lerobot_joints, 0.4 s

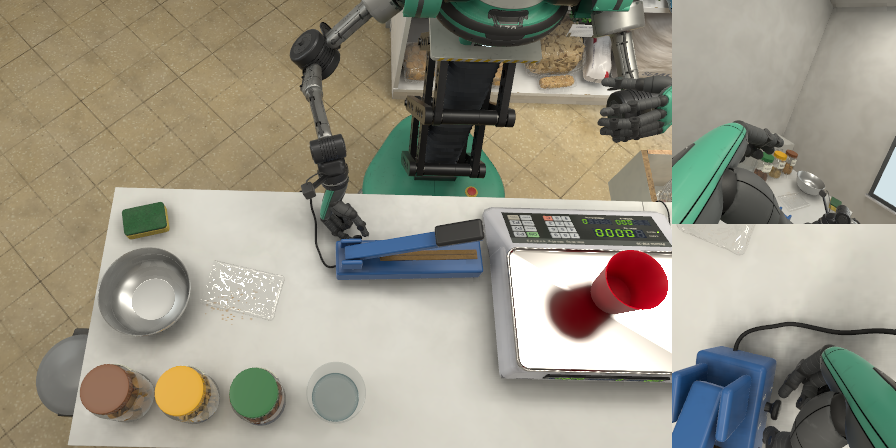R joints 24 49 -8 97 59 -81 125, 557 -330 28, 55 69 -47, 3 -58 -82, 20, tips 15 21 124, 16 69 125, 6 43 75, -10 40 66, -21 39 60. L joints 59 14 2 105 84 -83 41, 454 72 430, -20 -92 -33, -86 33 -40, 96, tips 15 12 123, 21 -106 124, 4 -106 125, -13 -107 122, -28 -104 102. Torso joints 332. Camera 1025 -387 1236, -38 1 -93, -2 100 2
{"right_j1.pos": 24.3, "right_j2.pos": 48.6, "right_j3.pos": -7.7, "right_j4.pos": 97.4, "right_j5.pos": 58.6, "right_j6.pos": -81.3, "right_j7.pos": 125.5, "right_grip.pos": 21, "right_thumb_x.pos": 15.1, "right_thumb_y.pos": 21.4, "right_thumb_z.pos": 123.9, "right_index_x.pos": 15.9, "right_index_y.pos": 69.2, "right_index_z.pos": 124.6, "right_middle_x.pos": 6.1, "right_middle_y.pos": 43.4, "right_middle_z.pos": 74.6, "right_ring_x.pos": -9.7, "right_ring_y.pos": 39.8, "right_ring_z.pos": 66.1, "right_little_x.pos": -21.1, "right_little_y.pos": 39.1, "right_little_z.pos": 59.5, "left_j1.pos": 58.7, "left_j2.pos": 13.9, "left_j3.pos": 1.7, "left_j4.pos": 104.6, "left_j5.pos": 83.6, "left_j6.pos": -83.0, "left_j7.pos": 41.3, "left_grip.pos": 100, "left_thumb_x.pos": 15.0, "left_thumb_y.pos": 12.0, "left_thumb_z.pos": 123.1, "left_index_x.pos": 21.1, "left_index_y.pos": -105.6, "left_index_z.pos": 124.2, "left_middle_x.pos": 4.0, "left_middle_y.pos": -106.2, "left_middle_z.pos": 125.3, "left_ring_x.pos": -12.6, "left_ring_y.pos": -106.9, "left_ring_z.pos": 121.5, "left_little_x.pos": -28.1, "left_little_y.pos": -104.4, "left_little_z.pos": 102.2, "t1.pos": 331.9}

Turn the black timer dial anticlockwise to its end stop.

{"right_j1.pos": 24.8, "right_j2.pos": 48.1, "right_j3.pos": -8.4, "right_j4.pos": 96.9, "right_j5.pos": 58.2, "right_j6.pos": -81.1, "right_j7.pos": 125.5, "right_grip.pos": 20, "right_thumb_x.pos": 15.1, "right_thumb_y.pos": 23.3, "right_thumb_z.pos": 123.9, "right_index_x.pos": 14.6, "right_index_y.pos": 68.8, "right_index_z.pos": 125.1, "right_middle_x.pos": 6.0, "right_middle_y.pos": 43.5, "right_middle_z.pos": 75.1, "right_ring_x.pos": -9.8, "right_ring_y.pos": 40.1, "right_ring_z.pos": 66.0, "right_little_x.pos": -20.9, "right_little_y.pos": 39.1, "right_little_z.pos": 59.5, "left_j1.pos": 58.7, "left_j2.pos": 13.9, "left_j3.pos": 1.7, "left_j4.pos": 104.5, "left_j5.pos": 83.6, "left_j6.pos": -83.0, "left_j7.pos": 41.2, "left_grip.pos": 100, "left_thumb_x.pos": 15.0, "left_thumb_y.pos": 12.0, "left_thumb_z.pos": 123.1, "left_index_x.pos": 21.1, "left_index_y.pos": -105.6, "left_index_z.pos": 124.2, "left_middle_x.pos": 4.0, "left_middle_y.pos": -106.2, "left_middle_z.pos": 125.3, "left_ring_x.pos": -12.6, "left_ring_y.pos": -106.9, "left_ring_z.pos": 121.5, "left_little_x.pos": -28.1, "left_little_y.pos": -104.4, "left_little_z.pos": 102.2, "t1.pos": 331.7}
